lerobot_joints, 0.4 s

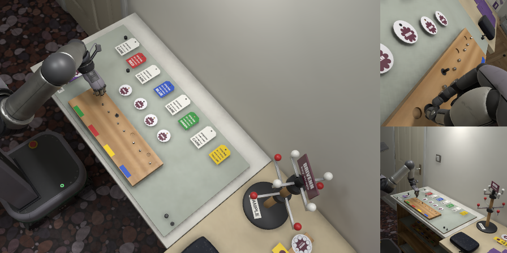R joints 140 16 34 119 112 78 -20, 403 -144 78, 1 0 -100, 0 -100 0, 0, tips 13 30 104, 14 47 105, 5 37 60, -8 34 54. Torso joints 705. Base. Camera 117 -827 1314, 35 26 -90, 76 -64 11
{"j1.pos": 140.1, "j2.pos": 16.2, "j3.pos": 33.8, "j4.pos": 119.2, "j5.pos": 111.5, "j6.pos": 78.0, "j7.pos": -20.2, "grip.pos": 0, "thumb_x.pos": 13.1, "thumb_y.pos": 30.4, "thumb_z.pos": 104.4, "index_x.pos": 13.7, "index_y.pos": 46.7, "index_z.pos": 105.4, "middle_x.pos": 5.3, "middle_y.pos": 36.6, "middle_z.pos": 60.5, "ring_x.pos": -8.3, "ring_y.pos": 33.8, "ring_z.pos": 54.4, "t1.pos": 705.4, "forward.pos": 0.0, "left.pos": 0.0, "turn_left.pos": 0.0}

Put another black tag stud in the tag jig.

{"j1.pos": 137.4, "j2.pos": 15.1, "j3.pos": 32.8, "j4.pos": 119.1, "j5.pos": 109.7, "j6.pos": 75.8, "j7.pos": -18.1, "grip.pos": 0, "thumb_x.pos": 12.9, "thumb_y.pos": 31.6, "thumb_z.pos": 104.4, "index_x.pos": 13.8, "index_y.pos": 45.5, "index_z.pos": 105.4, "middle_x.pos": 5.3, "middle_y.pos": 36.5, "middle_z.pos": 60.3, "ring_x.pos": -8.3, "ring_y.pos": 33.8, "ring_z.pos": 54.8, "t1.pos": 705.4, "forward.pos": 0.0, "left.pos": -0.1, "turn_left.pos": 0.0}
